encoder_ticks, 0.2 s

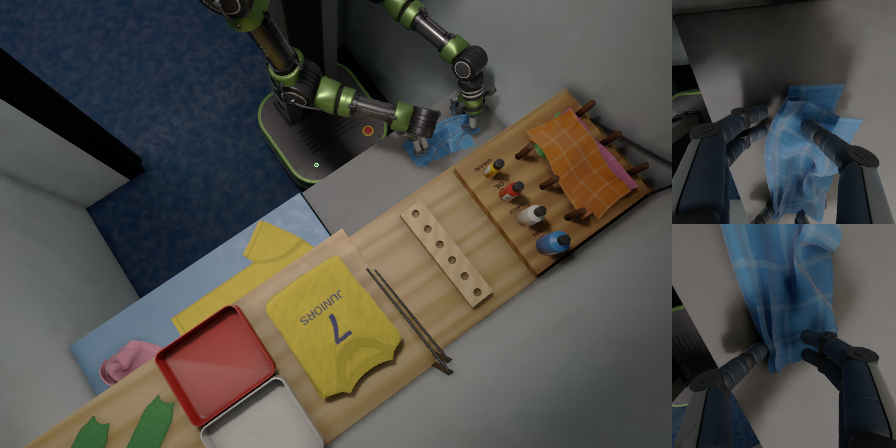R joints -40 10 79 25 -102 49, 412 96 6, 25 9 -97, 96 -18 23, 36, tips 0 -27 146, 12 26 147, -12 26 147. L joints 12 -15 105 16 -53 153, 426 270 4, 0 2 -100, 99 -17 -1, 36, tips 0 27 145, 12 -26 147, -12 -26 147. Torso joints 619. Base. Camera 700 -405 1376, -16 10 -98, 57 82 0
1598,2164,2950,2333,892,2609,36,0,-27,146,12,26,147,-12,26,147,2179,1877,3238,2229,1449,3787,36,0,27,145,12,-26,147,-12,-26,147,619,0,0,2048

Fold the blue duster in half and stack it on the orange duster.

1596,2161,2957,2332,892,2611,37,0,-27,146,12,27,147,-12,27,147,2179,1877,3242,2228,1446,3789,37,0,28,145,12,-26,147,-12,-26,147,619,0,0,2048
